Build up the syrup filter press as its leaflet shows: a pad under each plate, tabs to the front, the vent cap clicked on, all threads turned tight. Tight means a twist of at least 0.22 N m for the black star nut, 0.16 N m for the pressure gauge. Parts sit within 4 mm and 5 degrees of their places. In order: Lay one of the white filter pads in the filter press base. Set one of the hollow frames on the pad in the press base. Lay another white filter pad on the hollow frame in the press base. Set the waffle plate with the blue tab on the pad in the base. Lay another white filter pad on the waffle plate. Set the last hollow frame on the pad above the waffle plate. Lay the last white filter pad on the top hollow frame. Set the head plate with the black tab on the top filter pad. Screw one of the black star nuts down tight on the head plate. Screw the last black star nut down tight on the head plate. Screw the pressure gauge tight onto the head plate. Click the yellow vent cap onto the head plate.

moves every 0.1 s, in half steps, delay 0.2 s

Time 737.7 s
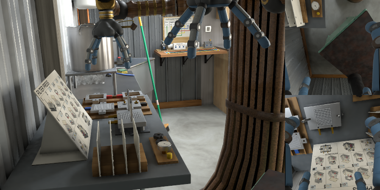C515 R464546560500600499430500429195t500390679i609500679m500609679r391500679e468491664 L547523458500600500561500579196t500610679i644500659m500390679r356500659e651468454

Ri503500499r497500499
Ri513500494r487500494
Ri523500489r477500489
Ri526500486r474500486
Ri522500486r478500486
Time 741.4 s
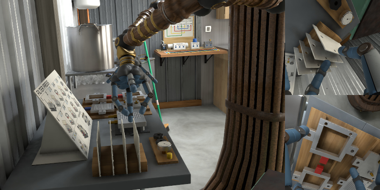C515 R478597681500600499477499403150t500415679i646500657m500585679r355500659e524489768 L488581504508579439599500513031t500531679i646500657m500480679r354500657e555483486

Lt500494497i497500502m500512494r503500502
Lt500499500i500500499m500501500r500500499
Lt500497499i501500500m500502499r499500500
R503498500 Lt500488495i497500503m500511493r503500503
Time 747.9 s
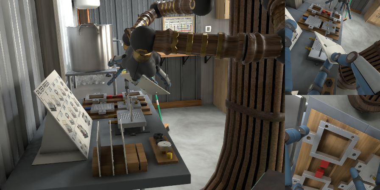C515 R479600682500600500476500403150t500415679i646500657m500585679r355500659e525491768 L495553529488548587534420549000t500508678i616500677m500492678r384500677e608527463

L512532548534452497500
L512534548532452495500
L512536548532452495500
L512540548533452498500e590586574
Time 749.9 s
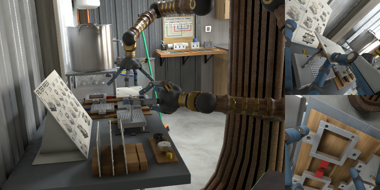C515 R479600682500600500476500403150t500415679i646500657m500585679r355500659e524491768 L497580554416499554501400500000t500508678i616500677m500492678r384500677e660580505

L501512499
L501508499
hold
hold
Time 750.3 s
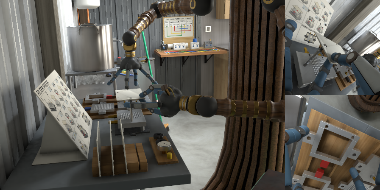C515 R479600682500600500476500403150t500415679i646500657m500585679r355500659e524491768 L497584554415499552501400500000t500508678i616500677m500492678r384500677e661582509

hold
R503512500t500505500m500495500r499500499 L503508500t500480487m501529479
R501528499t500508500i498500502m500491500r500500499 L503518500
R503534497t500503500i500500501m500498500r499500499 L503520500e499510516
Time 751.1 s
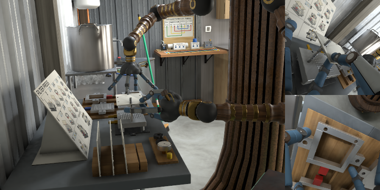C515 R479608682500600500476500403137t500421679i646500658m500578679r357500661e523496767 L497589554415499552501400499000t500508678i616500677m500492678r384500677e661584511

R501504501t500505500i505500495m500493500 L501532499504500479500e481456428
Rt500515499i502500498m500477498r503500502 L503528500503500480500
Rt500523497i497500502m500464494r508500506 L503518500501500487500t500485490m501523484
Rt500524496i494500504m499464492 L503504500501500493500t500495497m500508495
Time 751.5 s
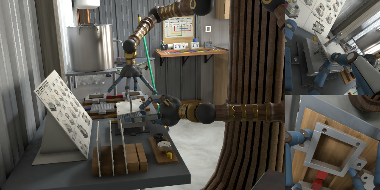C515 R478611682500600500476500403127t500427679i641500662m500573679r355500658e523499766 L496597554415509552487401497000t500508678i616500677m500492678r384500677e658577500

Rt500526495i495500504m499463491r508500506 L503496500t500501500m500499500
Ri497500502r508500506 L503494500t500501500m500499500
Ri499500501m500463492r508500505 Lt500501500m500498500
Rr508500505 Lt500502499m500498499
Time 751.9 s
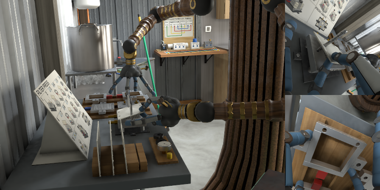C515 R478611682500600500476500403123t500428679i631500670m500571679r364500665e523499766 L496598554416513552482402496000t500510679i616500677m500490679r384500677e655571492

Ri497500502r508500505 Lt500505499i506500497m500495499r494500497
R504494499i498500501r508500505 Lt500505500i517500491m500494500r483500491
R504490499r509500505 Li520500488r483500490
R501474499i499500500r509500504 Li519500487r484500490
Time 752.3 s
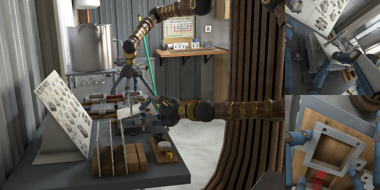C515 R478611682500600500476500403123t500428679i629500671m500571679r374500671e523499766 L496598554416513552483402497007t500514678i618500676m500487678r382500676e655571492

R501458499i497500502m501463492r507500503 Li514500489m500498502r486500489
R504452499i495500503 Li510500492m500498502r488500491
R504454499 Li507500495m500498502r491500493
R501470499i498500501 Lm500498501
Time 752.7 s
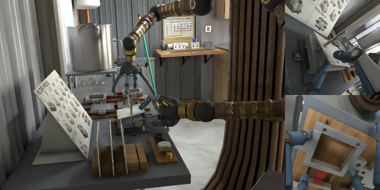C515 R478606682500600500476500403123t500428679i627500672m500571679r383500676e524496767 L496598554416513552483402497012t500516679i641500662m500484678r361500663e655571492

hold
Ri499500500
R503496500 Lm501498500
R504492499500498500500i498500501 L507498498
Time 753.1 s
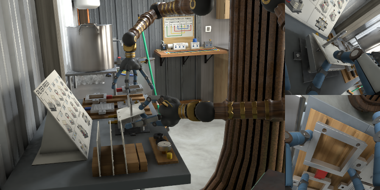C515 R478601682500600500476500403123t500428679i624500674m500571679r384500677e524492767 L496598554416513552482402496013t500516679i646500658m499484679r354500658e655571492

R503474489500490500500i496500502 L527498493
R504456476500482500500 L548496485497502500500
R505448458499466499500e463464478 L560484467487512499500m500501500e525488497
R505448443497452497500e450462468 L559470451477524495500e519422426
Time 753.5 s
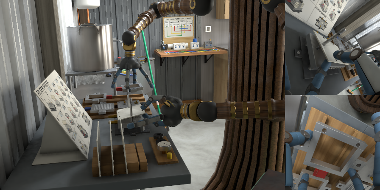C515 R478598680500600500481500402123t500428679i620500675m500571679r384500677e524491767 L500598553416513552482402497015t500516679i646500658m500482679r354500658e658571492

R503454436497446497500e447468462 L542462440469534492500e482390393
R501458434497444497500e447474460 L520456436463544489500e449390397
R503462433497444497500e449482458 L506456439460546489500
R503462436496446499500e450482454 L502452443459546491500
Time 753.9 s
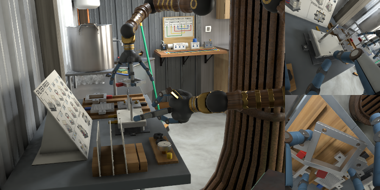C515 R479588668503600499518498402123t500428679i619500676m500571679r384500677e514483761 L511592543429528564480404520014t500516679i646500658m500483679r354500658e663556479

R505464438496446499500e453482457 L502450449460544492500
R503464439496444499500e454488455 L501452450463544492500
R505464441496444499500e457490455 L499456452463546492500
R503464439496444499500e457488452 L497458455463546495500
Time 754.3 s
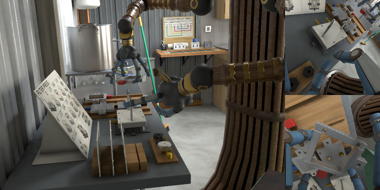C515 R479581653505600498558495419123t500428679i619500676m500571679r384500677e503478752 L512583531455554572486417554014t500516679i646500658m500483679r354500658e647531461

R502468441496444499500e458490451 L497462460463548495500
R502468441494446500500e461494448 L497464463465548493500
R503470439494446500500e461496448 L497468466466548495500
R503474439494444500500e461502445 L495472470467550496500
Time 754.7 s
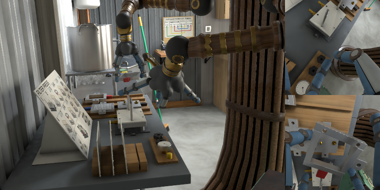C515 R479574639507600498587493452123t500428679i619500676m500571679r384500677e494476741 L512575521483575564506436576014t500516679i646500658m500483679r354500658e628510454

R503478436496444501500e460500438 L497476472467550496500
R505482435496446501500e461504437 L497480472466550495500
R505484432496446501500e462506435 L494482469466548495500
R503486431496444501500e462508427 L493486468465548496500
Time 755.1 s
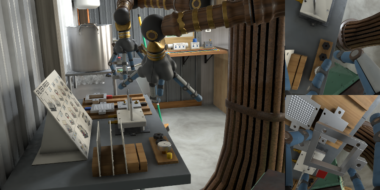C515 R479569625508600498600492494123t500428679i619500676m500571679r384500677e485475729 L512570513507589546535455582014t500516679i646500658m500483679r354500658e610493455

R505488429496444501500e465508427 L494488466465548496500
R505492429496446501500e468510424 L494488463465548496500
R506494428496446504500e471512421 L495490462462546496500
R506494425496444504500e474510421 L494490460460546498500
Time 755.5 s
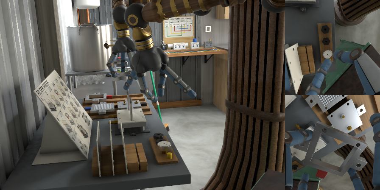C515 R480567609508600499593493537123t500428679i619500676m500571679r384500677e477476714 L510567504521596516564474573014t500516679i646500658m500483679r354500658e595479460

R506496425496444504500e476512421 L494492458460546498500
R506498425497446503500e479514421 L494492458460546498500
R506502425496446501500e483514420 L495496456459544496500
R506506425494444503500e488514421 L495502453460544498500
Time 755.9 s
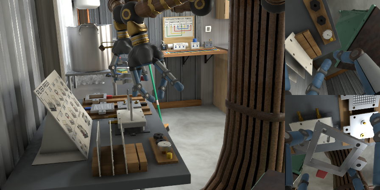C515 R480567592506600500568496573123t500428679i619500676m500571679r384500677e472478697 L508565493523595479586491551014t500516679i646500658m500483679r354500658e585468466

R505512429496448504500 L494508455463542498500
R505518438497454503500 L497514460466536498500e473486519
R505528460497472503500 L500528475476524499500
R503532486497490503500 L501536490489514500500
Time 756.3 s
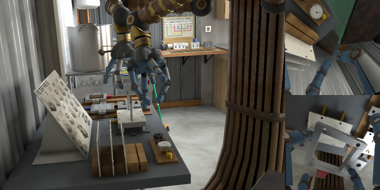C515 R481570576505600500533498594123t500428679i619500676m500571679r384500677e469481680 L506566482513584447598499522014t500516679i646500658m500483679r354500658e579462471

R503520500497498500500 L501526499
R500502503 L501506501497500500500
hold
R503496503500500500500
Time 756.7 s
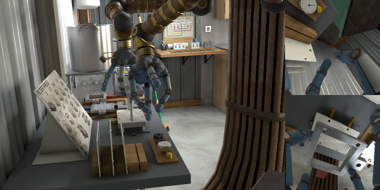C515 R481576572504600500524499597123t500428679i619500676m500571679r384500677e468485674 L506571479508579439599500513014t500516679i646500658m500483679r354500658e576463472

hold
hold
hold
hold
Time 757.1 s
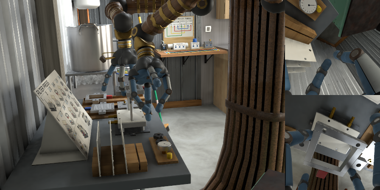C515 R481576572504600500524500597123t500428679i619500676m500571679r384500677e468485674 L506571479509579439599500513014t500516679i646500658m500483679r354500658e576463473

L501498504
hold
hold
hold
R501498501
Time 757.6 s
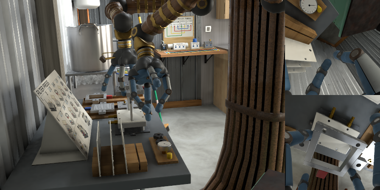C515 R481576572504600500524500597123t500428679i619500676m500571679r384500677e468485674 L506571479509579439599500513014t500516679i646500658m500483679r354500658e575463473

R501502501
R503506503
R503506503
R501506501
R503508500
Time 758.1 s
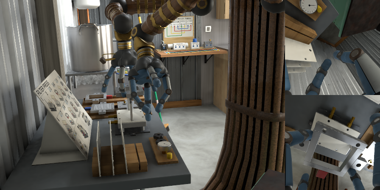C515 R481578572504600500524499597123t500428679i619500676m500571679r384500677e468486674 L506571479509579439599500513014t500516679i646500658m500483679r354500658e575463473

R503508500
R501506501
R501506501
R501506501
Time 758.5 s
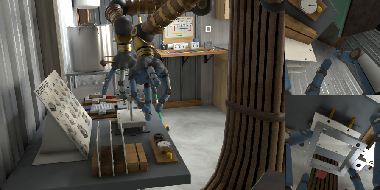C515 R481580572504600500524499597123t500428679i619500676m500571679r384500677e468488674 L506571479509579439599500513014t500516679i646500658m500483679r354500658e575463473

R501506501
R503506500
R503506500e500502492
R503506503
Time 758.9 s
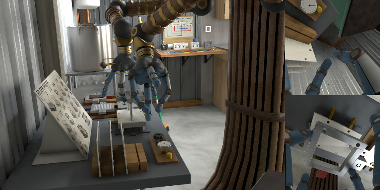C515 R481583572504600500524499597123t500428679i619500676m500571679r384500677e468489674 L506571479509579439599500513014t500516679i646500658m500483679r354500658e575463473

R503508503
R501508501
R501506501
hold
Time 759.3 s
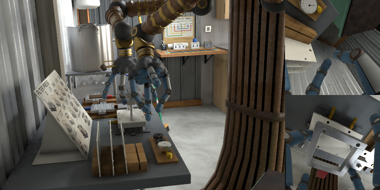C515 R481585572504600500524499597123t500428679i619500676m500571679r384500677e468490673 L506571479509579439599500513014t500516679i646500658m500483679r354500658e575463473

hold
R503494500
hold
R501500501
R501516501
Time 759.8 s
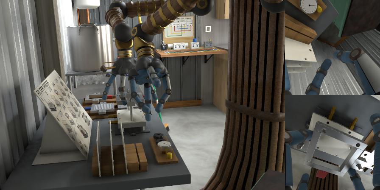C515 R481586572504600500524500597123t500428679i619500676m500571679r384500677e468491673 L506571479509579439599500513014t500516679i646500658m500483679r354500658e575463473

R501532501
R503544500
R503548500e501526487
R501544501500500503500
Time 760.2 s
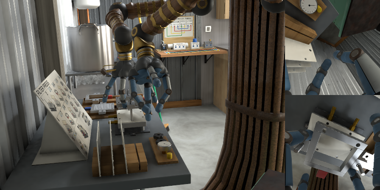C515 R481590572504600500524499597123t500428679i619500676m500571679r384500677e468494673 L506571479508579439599500513014t500516679i646500658m500483679r354500658e575463473

R501536501
R503522503
R503514503t500518498i499500500m501473496
R501506501t500505500m500492500
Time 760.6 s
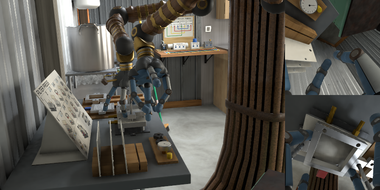C515 R481601572503600500524499597123t500428679i619500676m500571679r384500677e469499671 L506571479509579439599500513014t500516679i646500658m500483679r354500658e575463473

Rt500499500i501500500m500501500
Rt500499500i501500500m500502500
Rt500499500m500502500
Rt500498500m500502500
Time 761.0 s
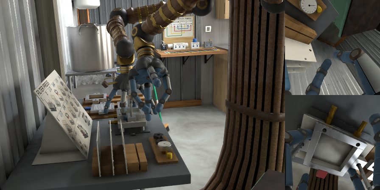C515 R481603572503600500524500597125t500427679i618500676m501572679r384500677e469500671 L506571479508579439599500513014t500516679i646500658m500483679r354500658e575463473

Rt500492501i506500497m500507500r493500497
Rt500485500i515500491m499513499r484500491
Rt500481500i520500487m499512500r483500491
Rt500482499i518500487m500506500r484500490
R501498501t500492499i512500490m500501500r487500491
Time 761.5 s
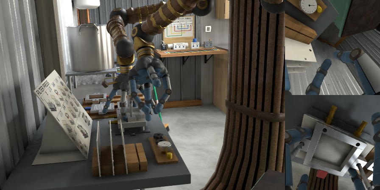C515 R481603572503600500524500597140t500419680i625500673m500579679r378500674e469500671 L506571479509579439599500513014t500516679i646500658m500483679r354500658e575463473

R501496501t500501500i508500493r488500491
R501494501t500507500i505500496r491500493
Rt500507500
R501496501t500506500i501500499
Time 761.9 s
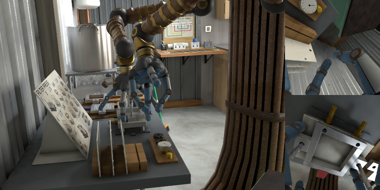C515 R481603572503600500524499597161t500405679i642500660m500585679r359500662e469500671 L506571479509579439599500513014t500516679i646500658m500483679r354500658e575463473

Rt500505500
Rt500504500
hold
hold
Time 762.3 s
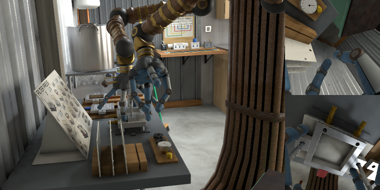C515 R481602572503600500524499597152t500413679i645500658m500585679r354500658e469500671 L506571479508579439599500513014t500516679i646500658m500483679r354500658e575463473

hold
hold
R503498503
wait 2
R501494501
R501474501
R501448501
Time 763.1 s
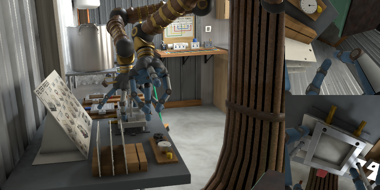C515 R481602572503600500524499597150t500415679i646500658m500585679r354500658e469500671 L506571479509579439599500513014t500516679i646500658m500483679r354500658e575463473

R501420501e497456503
R503400503e497444506 L500494503
R499390507500504500500e499438513 L492482511e494504503
R495396514499512501500e502444521 L478468523e482490516
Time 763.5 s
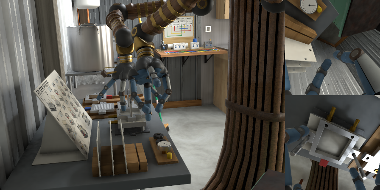C515 R481589572502600500524500597150t500415679i646500658m500585679r354500658e468494673 L505571479509579439599500513014t500516679i646500658m500483679r354500658e575463473

R483424537496530504500e503456545 L450470543e454492536
R471460561494550509500e508474566 L427486563500500500500e430516549
R464484571494558509500e509488573 L416506575e419538558
R464496568493556507500e512494571 L417524573e419546563
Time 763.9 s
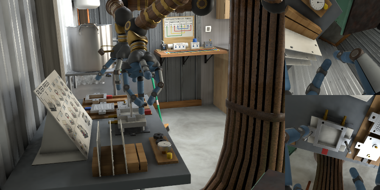C515 R478570577499600497540503592150t500415679i646500658m500585679r354500658e469481680 L497566486508579439599500513014t500516679i646500658m500483679r354500658e571461477

R467502563493556507500e514500566 L433544563e426556562
R468504558493556507500e515504559 L450554549e441558552
R471510556493556507500e513510555 L473552527e465550533
R471514553492558506500e515516551 L494544506e483538514
